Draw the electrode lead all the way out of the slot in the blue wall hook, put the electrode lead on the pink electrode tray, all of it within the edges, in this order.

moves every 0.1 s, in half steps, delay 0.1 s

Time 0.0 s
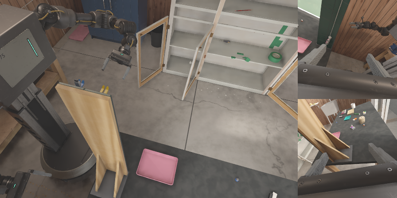C554 R397724289593536495490511401110e270695307 L457686426464532412407477530110e436671531

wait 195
B501500499
B509500490
B523499474
R503504497 L507502494 B538499457
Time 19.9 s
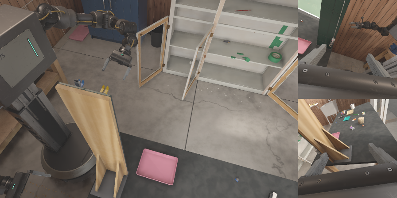C554 R395723286593536491487510401110e270695307 L460685421461531413408477533110e444671526

R508506492 B549498446
R508506492 B555497439
B555497437
B550497444
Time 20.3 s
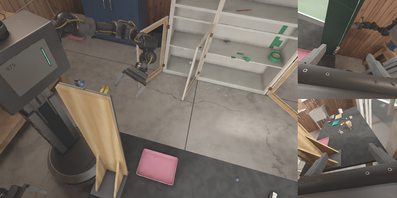C554 R393724267590536475470511405110e272695310 L481687388446531422416476548110e481671495

B540498457
B525499474
R497496505 B510500490
R498494507 L495496512
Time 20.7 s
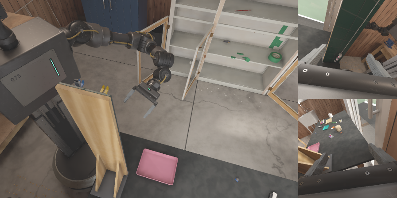C554 R390724257587536468462511408110e274695311 L488687370439532427420476556110e499671477

hold
R499498502 L497498503
hold
hold
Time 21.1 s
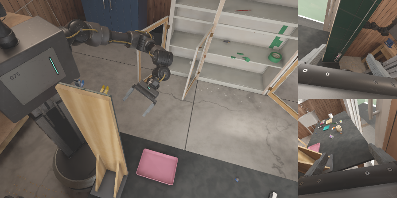C554 R390724258587536468462511408110e274695311 L487686371440532427420477556110e498671478

hold
hold
hold
hold
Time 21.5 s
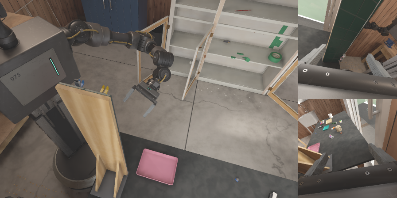C554 R389724258587536468462511408110e274695311 L487686371440531427420477556110e498671478

hold
hold
hold
hold
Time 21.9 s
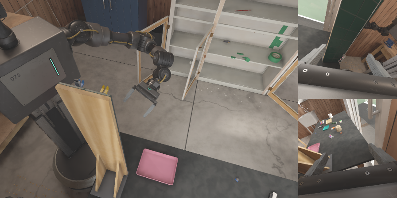C554 R390724258587536468462511408110e274695311 L488686371440532427420477556110e498671478

hold
hold
hold
hold
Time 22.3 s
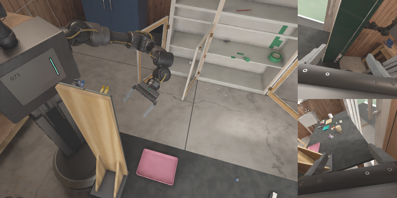C554 R390724258587536468462511408110e274695311 L488686371440532427420477556110e498671478

hold
hold
hold
hold
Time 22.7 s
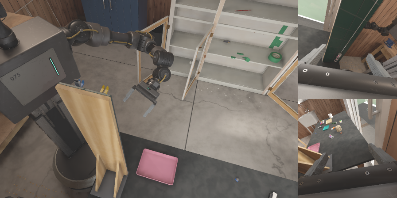C554 R390724258587536468462511408110e274695311 L488686371440532427420477556110e498671478

hold
hold
hold
hold
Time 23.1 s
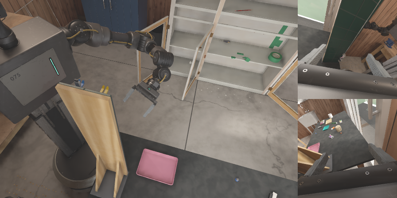C554 R390724258587536468462511408110e274695311 L488686371440532427420477556110e498671478

hold
hold
hold
hold
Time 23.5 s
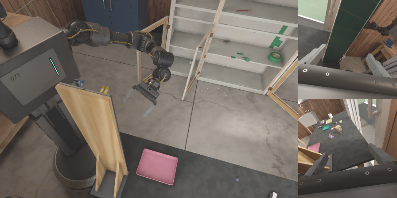C554 R390724258587536468462511408110e274695311 L488686371440532427420477556110e498671478

hold
hold
hold
hold
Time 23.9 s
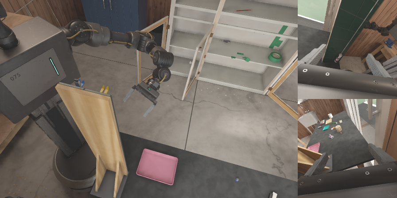C554 R390724258587536468462511408110e274695311 L488686371440532427420477556110e498671478

hold
hold
hold
hold
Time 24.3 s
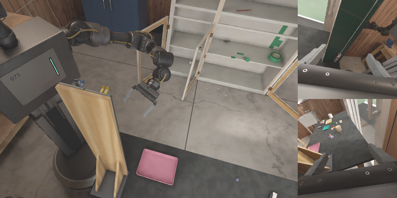C554 R390724258587536468462511408110e274695311 L488686371440532427420477556110e498671478

hold
L495480495501498498500
L487458489505498495500
L479432483506496492500
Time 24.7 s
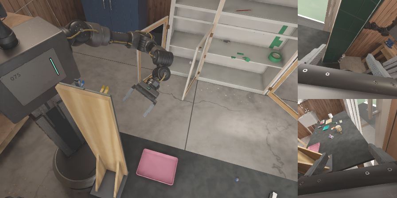C554 R390724258587536468462511408110e274695311 L487682370441533427419477555110e499670477

L472416481508494492490
L467402478508492490500
L465398478510492489473
L465398478508492490500
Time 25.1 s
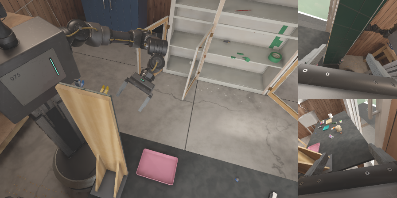C554 R390724258587536468462511408110e274695311 L480662365448543426415480548087e504663472

L466396480505490488472
L464396481505490488500
L464396481505488488481
L463396479503488489500e529404447
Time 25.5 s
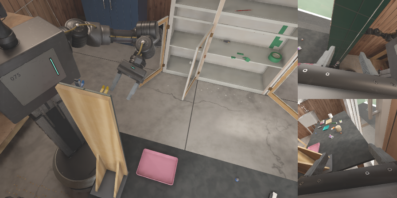C554 R390724258587536468462511408110e274695311 L473641361458549424410486541050e511650461

L463396479503488489488e523384453
L464396481503486489500e514370461
L464396481503486489500e502362462
L461396479501486489500e488356472
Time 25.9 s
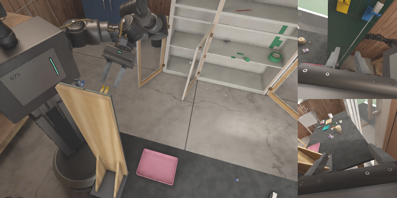C554 R390724258587536468462511408110e274695312 L465620357469554422406492532041e514625452

L461396479501484489500e475352478
L462402481501484489500e464358483
L465412485502486491500e460376482
L470434487502490493500e464408483
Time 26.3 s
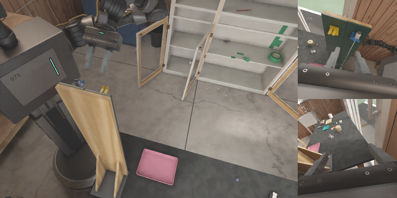C554 R389724258587536468462511408110e274695311 L458601353481557420402498522041e508597448

L479454491501492496500e470434489
L493478496e481464497
L499490498499498498500
hold
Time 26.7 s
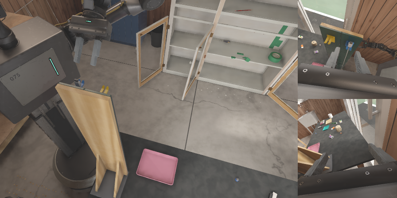C554 R390724258587536468462511408110e274695312 L456597352484558420402500519041e504588447

L501500502
hold
hold
hold
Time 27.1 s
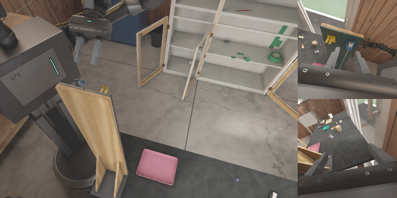C554 R390724258587536468462511408110e274695311 L456597352484558420402500519041e504588447

hold
hold
hold
hold
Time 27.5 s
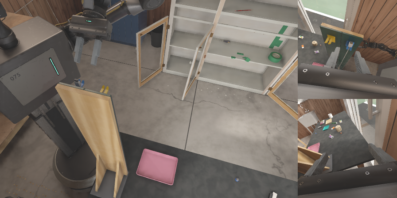C554 R390724258587536468462511408110e274695312 L456597353484557420402500519041e504588447

hold
hold
hold
hold
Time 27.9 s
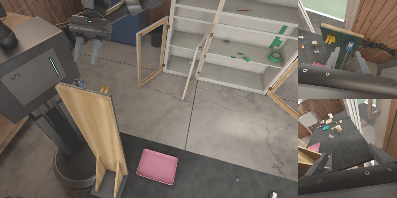C554 R390724258587536468462511408110e274695312 L456597352484557420402500519041e504588447

hold
hold
hold
hold
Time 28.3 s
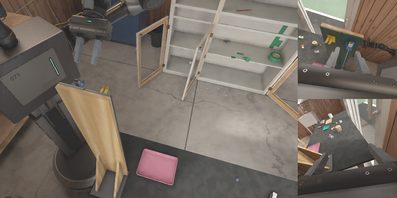C554 R390724258587536468462511408110e274695312 L456597352484557420402500519041e504588447

hold
hold
hold
hold
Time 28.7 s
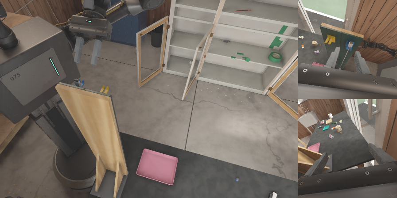C554 R390724258587536468462511408110e274695312 L456597353484557420402500519041e504588447

hold
hold
hold
hold
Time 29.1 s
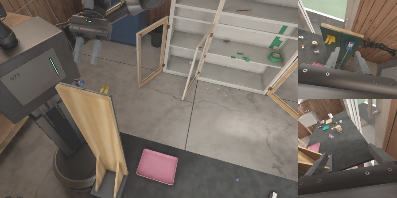C554 R390724258587536468462511408110e274695312 L456597352484557420402500519041e504588447

hold
hold
hold
hold
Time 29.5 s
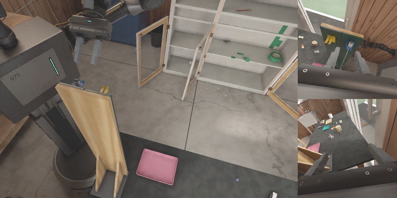C554 R390724258587536468462511408110e274695312 L456597353484557420402500519041e504588447

hold
hold
hold
hold
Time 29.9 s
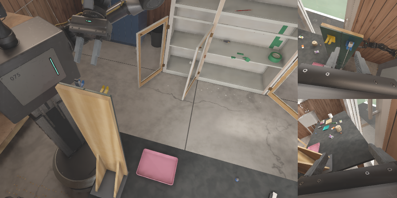C554 R390724258587536468462511408110e274695312 L456597352484557420402500519041e504588447

hold
hold
hold
hold
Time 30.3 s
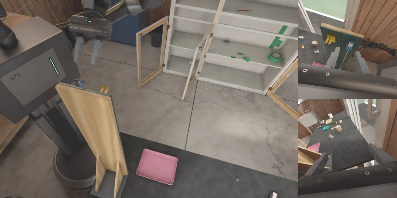C554 R390724258587536468462511408110e274695312 L456597352484557420402500519041e504588447

hold
hold
hold
hold
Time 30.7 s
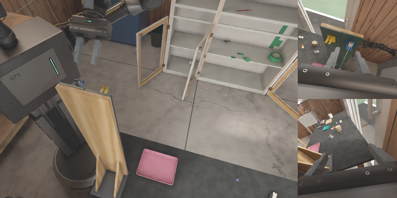C554 R390724258587536468462511408110e274695312 L456597353484557420402500519041e504588447

hold
hold
hold
hold
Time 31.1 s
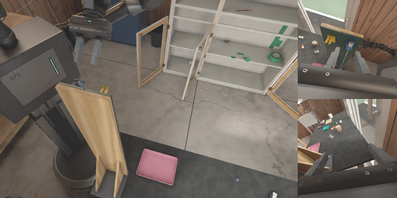C554 R390724258587536468462511408110e274695312 L456597352484557420402500519041e504588447

L493508488500500500497
L487516475
L482522463
L481524461500500500495
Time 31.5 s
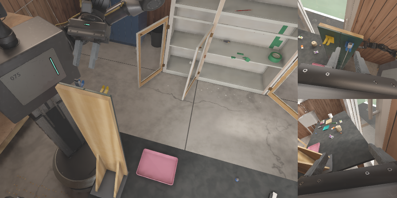C554 R390724258587536468462511408110e274695312 L454600348484557420402500519038e504588442

L484524463
L487524466
L490520472
L493518475
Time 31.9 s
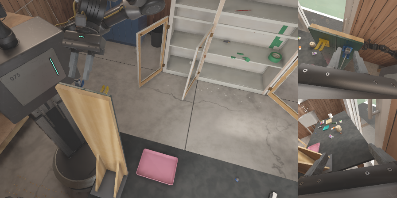C554 R390724258587536468462511408110e274695312 L451605341484558420402500519033e504588434

L494516479500502500500
L495514481500502500497
hold
L499502496
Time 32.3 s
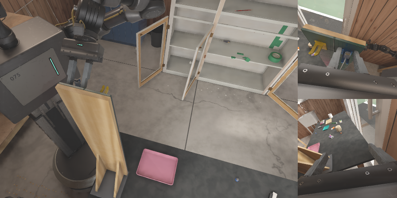C554 R390724258587536468462511408110e274695312 L450607338484558420402500520032e505589430

hold
L501500502500500500494
hold
L500500500500500500494
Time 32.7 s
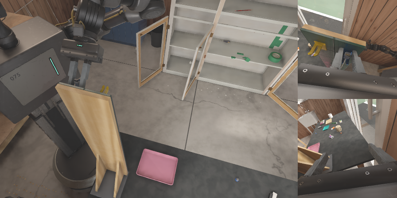C554 R390724258587536468462511408110e274695312 L450607338484558420402500520021e505589430

L500500500
hold
hold
L500500500500500500494
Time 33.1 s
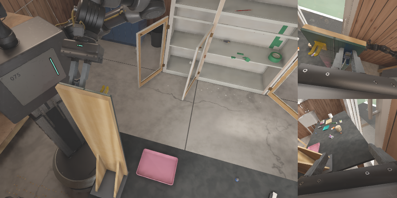C554 R390724258587536468462511408110e274695311 L450607338484558420402500520021e505589430

hold
hold
L500500500500500500510
L500500500500500500506
hold
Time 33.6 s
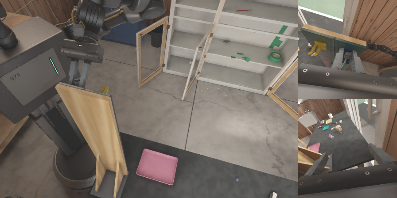C554 R390724258587536468462511408110e274695312 L450607338484558420402500520024e505589430

hold
L501498502
L501492504
L502490506500500500494
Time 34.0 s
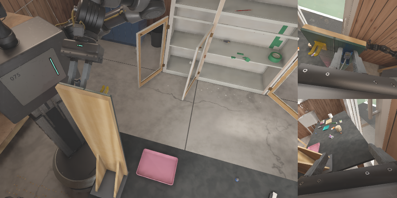C554 R390724258587536468462511408110e274695312 L450607338484558420402500520027e505589430

hold
L501498502500500500494
hold
L500500500500500500495
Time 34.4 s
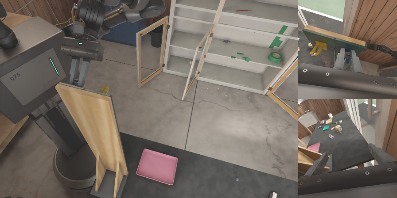C554 R390724258587536468462511408110e274695312 L450606338484558420402500520014e505589431

hold
L498500501500500500496
hold
L500500500500500500496
L500500500500500500504
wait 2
L501492502
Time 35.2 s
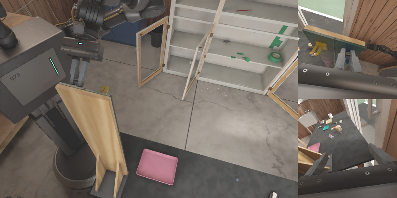C554 R390724258587536468462511408110e274695312 L450606338484558420402500520013e505589431

L502486506
L503484512
L504488515
L505492517
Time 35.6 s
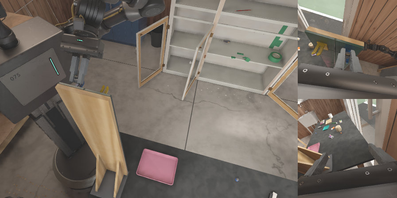C554 R390724258587536468462511408110e274695312 L451603340484558420402500520013e504588433

L505496517
L505498517
L505496517
L505496519
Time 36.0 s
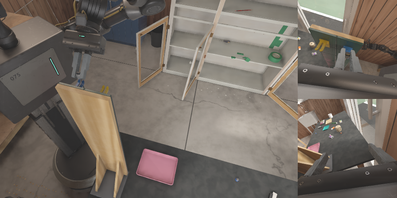C554 R390724258587536468462511408110e274695312 L452603344484558420402500520013e505588436

L505498519
L505498519
L505498519
L505498519
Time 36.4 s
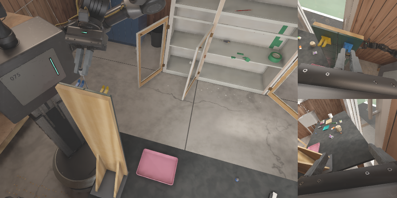C554 R390724258587536468462511408110e274695312 L453602348484558420402500520013e505589440

L505500519
L505498517
L505498517
L503498512
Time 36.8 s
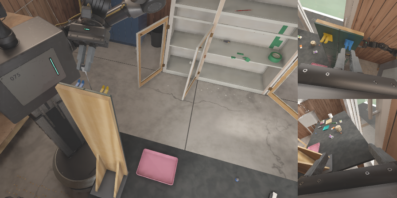C554 R390724258587536468462511408110e274695312 L454602351484558420402500520013e505590444

hold
hold
hold
hold
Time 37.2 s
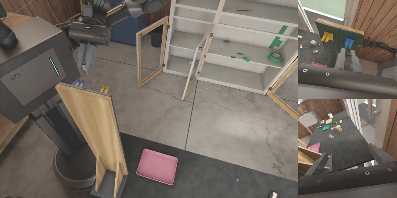C554 R390724258587536468462511408110e274695312 L454602352484558420402500520013e505590445

hold
hold
hold
hold
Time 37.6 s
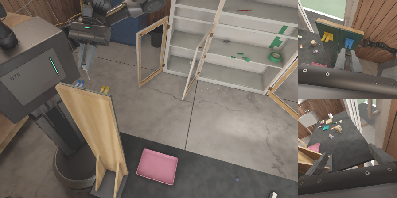C554 R390724258587536468462511408110e274695312 L454602352484558420402500520013e505590445

L500500500
hold
L504500501
L512502499500502500500
